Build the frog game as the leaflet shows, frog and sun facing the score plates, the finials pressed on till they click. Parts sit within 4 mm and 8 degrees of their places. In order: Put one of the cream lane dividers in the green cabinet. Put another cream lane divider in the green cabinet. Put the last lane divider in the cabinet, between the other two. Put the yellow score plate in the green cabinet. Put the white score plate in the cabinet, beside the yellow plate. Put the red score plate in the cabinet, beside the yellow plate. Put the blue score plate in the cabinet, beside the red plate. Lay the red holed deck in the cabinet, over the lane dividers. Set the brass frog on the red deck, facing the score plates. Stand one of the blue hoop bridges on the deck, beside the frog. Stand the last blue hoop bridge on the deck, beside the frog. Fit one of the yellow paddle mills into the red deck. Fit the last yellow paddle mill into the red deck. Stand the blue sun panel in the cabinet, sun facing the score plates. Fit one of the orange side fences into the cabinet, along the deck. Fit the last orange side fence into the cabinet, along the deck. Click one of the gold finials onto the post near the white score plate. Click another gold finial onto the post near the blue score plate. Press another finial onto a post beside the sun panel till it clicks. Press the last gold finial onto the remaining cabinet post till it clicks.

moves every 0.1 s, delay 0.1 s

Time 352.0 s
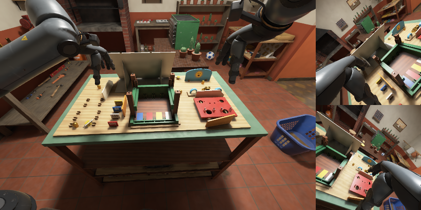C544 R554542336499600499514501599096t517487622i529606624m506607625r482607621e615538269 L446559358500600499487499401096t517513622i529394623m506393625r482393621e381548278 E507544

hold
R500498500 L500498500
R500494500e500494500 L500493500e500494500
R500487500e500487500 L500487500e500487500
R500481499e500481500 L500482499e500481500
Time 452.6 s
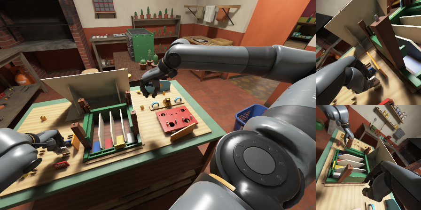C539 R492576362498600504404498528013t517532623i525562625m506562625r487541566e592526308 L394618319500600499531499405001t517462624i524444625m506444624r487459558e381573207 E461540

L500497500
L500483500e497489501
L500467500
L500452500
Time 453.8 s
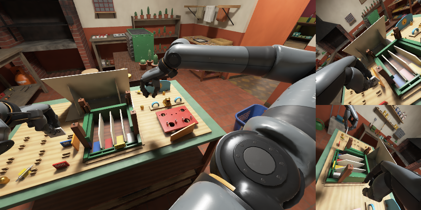C539 R492576362498600504404498528013t517532623i525562625m506562625r487541566e592526308 L418579313499600505530505405001t517462624i524444625m506444624r486458556e379557212 E461540

L561500500504500500500
L560500511504500500500
L558501519504501501500
L555503525504501501500
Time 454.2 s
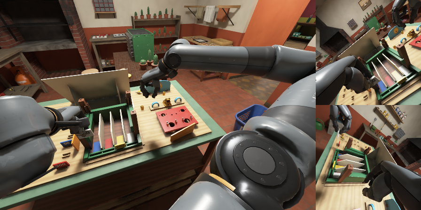C539 R492576362499600504404498528013t517532623i525562625m506562625r487541566e592526308 L444579314497599512530512405001t517462624i524444625m506444624r486458556e385559232 E461540

L551508528504500501500e528499548
L543518526504500500500e527502538
L535529521504501500500e524510527
L523538514e517516515
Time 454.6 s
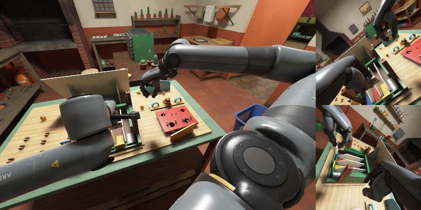C540 R492576362499600504404498528013t517532623i525562625m506562625r487541566e592526308 L465584325496598517530518406001t517462624i524444625m506444624r486458556e397560249 E461540

L513544508501500500500e509518505
L505546504e504519499
L501545501e501519495
L499541500e500517494
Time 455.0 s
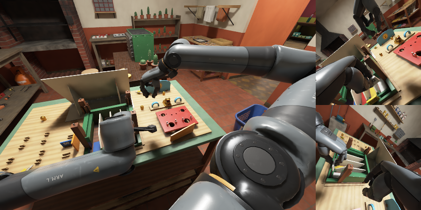C539 R492576362499600504404498528013t517532623i525562625m506562625r487541566e592526308 L470603329495598519529519406001t517462624i524444625m506444624r486458556e400568250 E461540

L499535499e500515494
L499521499e500510496
L500507500e499503498
hold
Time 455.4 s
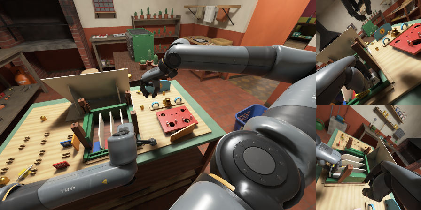C539 R492576362499600504404498528013t517532623i525562625m506562625r487541566e592526308 L470615328495598519529519406001t517462624i524444625m506444624r486458556e401572249 E461540

L500500500
hold
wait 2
L500503500501500501500
L500507500501499502500
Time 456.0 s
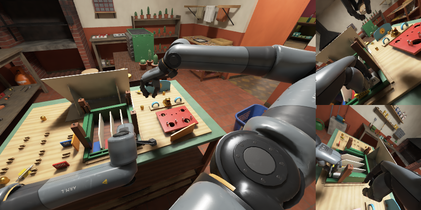C539 R492576362498600504404498528013t517532623i525562625m506562625r487541566e592526308 L470615329495598519529520406001t517462624i524444625m506444624r486458556e401572249 E461540

L500509500
L500509500
L499506502
L498504504
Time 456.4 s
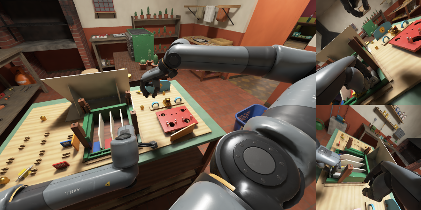C540 R492576362498600504404498528013t517532623i525562625m506562625r487541566e592526308 L470619329494598519530521407001t517462624i524444625m506444624r486458556e402574249 E461540

L499506504
L500507502
L500505500
L499502500
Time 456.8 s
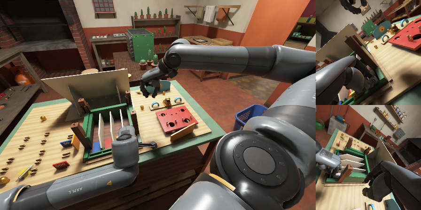C539 R492576362498600504404498528013t517532623i525562625m506562625r487541566e592526308 L470621330494598519530520407001t517461624i524444625m506444624r486458556e402575249 E461540

hold
hold
hold
hold
